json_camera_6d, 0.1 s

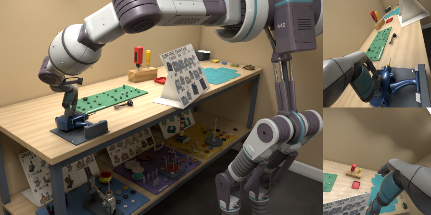R 165 -631 1653, -3 93 37, -43 -35 83, 119, tips 21 -14 152, 30 130 154, 6 130 155. L -385 24 1295, -4 92 39, 0 39 -92, 3, tips 24 -40 134, 27 -72 135, 8 -55 83. Base. Camera 584, 3 -93 -37
{"right": {"position": [0.165, -0.631, 1.653], "rotation": [-0.900, 0.133, -0.415, -0.435, -0.347, 0.831], "gripper": 0.119, "thumb": [0.021, -0.014, 0.152], "index": [0.030, 0.130, 0.154], "middle": [0.006, 0.130, 0.155]}, "left": {"position": [-0.385, 0.024, 1.295], "rotation": [0.999, 0.038, 0.019, 0.002, 0.395, -0.919], "gripper": 0.003, "thumb": [0.024, -0.040, 0.134], "index": [0.027, -0.072, 0.135], "middle": [0.008, -0.055, 0.083]}, "base": [0.000, 0.000, 0.000]}

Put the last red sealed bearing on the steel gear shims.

{"right": {"position": [0.165, -0.631, 1.653], "rotation": [-0.900, 0.133, -0.415, -0.435, -0.347, 0.831], "gripper": 0.119, "thumb": [0.021, -0.014, 0.152], "index": [0.030, 0.130, 0.154], "middle": [0.006, 0.130, 0.155]}, "left": {"position": [-0.385, 0.028, 1.297], "rotation": [0.999, 0.039, 0.020, 0.003, 0.395, -0.919], "gripper": 0.000, "thumb": [0.025, -0.044, 0.132], "index": [0.027, -0.069, 0.134], "middle": [0.008, -0.055, 0.083]}, "base": [0.000, 0.000, 0.000]}
